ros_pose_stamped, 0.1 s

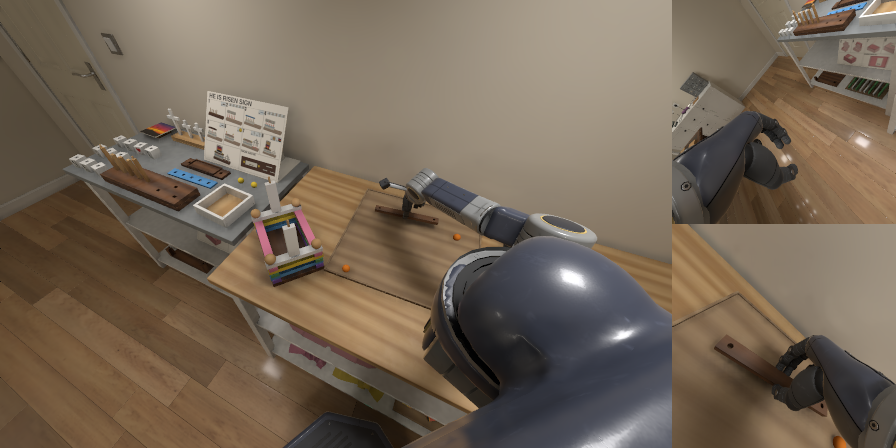R 488 -612 46, 0 0 -100, 62 -78 0, 19, tips 15 29 124, 24 63 125, 6 63 125, -10 40 61, -21 40 55. L 386 409 251, 0 0 -100, -99 -17 0, 32, tips 15 -23 124, 23 -70 125, 7 -70 125, -10 -40 66, -22 -39 59. Base. Head -34 46. Camera 99 -47 656, 57 -39 -72, -56 -83 0
right_pose: {position: {x: 0.4881, y: -0.6119, z: 0.0458}, orientation: {x: -0.944, y: -0.330, z: 0.000, w: 0.000}}
right_gripper: {position: 0.0186}
right_thumb: {thumb_x: 0.0151, thumb_y: 0.0290, thumb_z: 0.1242}
right_index: {index_x: 0.0236, index_y: 0.0626, index_z: 0.1254}
right_middle: {middle_x: 0.0060, middle_y: 0.0626, middle_z: 0.1254}
right_ring: {ring_x: -0.0098, ring_y: 0.0401, ring_z: 0.0608}
right_little: {little_x: -0.0208, little_y: 0.0397, little_z: 0.0552}
left_pose: {position: {x: 0.3860, y: 0.4091, z: 0.2511}, orientation: {x: -0.765, y: 0.644, z: 0.000, w: 0.000}}
left_gripper: {position: 0.0317}
left_thumb: {thumb_x: 0.0151, thumb_y: -0.0235, thumb_z: 0.1245}
left_index: {index_x: 0.0233, index_y: -0.0698, index_z: 0.1250}
left_middle: {middle_x: 0.0065, middle_y: -0.0704, middle_z: 0.1251}
left_ring: {ring_x: -0.0098, ring_y: -0.0401, ring_z: 0.0658}
left_little: {little_x: -0.0217, little_y: -0.0391, little_z: 0.0592}
base: {forward: 0.0000, left: 0.0000, turn_left: 0.000}
head: {pan: -0.600, tilt: 0.804}

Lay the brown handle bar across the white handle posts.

right_pose: {position: {x: 0.4992, y: -0.5708, z: 0.0750}, orientation: {x: -0.901, y: -0.435, z: 0.000, w: 0.001}}
right_gripper: {position: 0.0036}
right_thumb: {thumb_x: 0.0171, thumb_y: 0.0503, thumb_z: 0.1175}
right_index: {index_x: 0.0226, index_y: 0.0517, index_z: 0.1223}
right_middle: {middle_x: 0.0059, middle_y: 0.0518, middle_z: 0.1204}
right_ring: {ring_x: -0.0099, ring_y: 0.0403, ring_z: 0.0586}
right_little: {little_x: -0.0209, little_y: 0.0397, little_z: 0.0532}
left_pose: {position: {x: 0.3857, y: 0.4093, z: 0.2510}, orientation: {x: -0.765, y: 0.644, z: 0.000, w: 0.000}}
left_gripper: {position: 0.0322}
left_thumb: {thumb_x: 0.0152, thumb_y: -0.0232, thumb_z: 0.1243}
left_index: {index_x: 0.0233, index_y: -0.0699, index_z: 0.1250}
left_middle: {middle_x: 0.0065, middle_y: -0.0707, middle_z: 0.1252}
left_ring: {ring_x: -0.0099, ring_y: -0.0401, ring_z: 0.0658}
left_little: {little_x: -0.0210, little_y: -0.0389, little_z: 0.0584}
base: {forward: -0.0001, left: 0.0000, turn_left: 0.000}
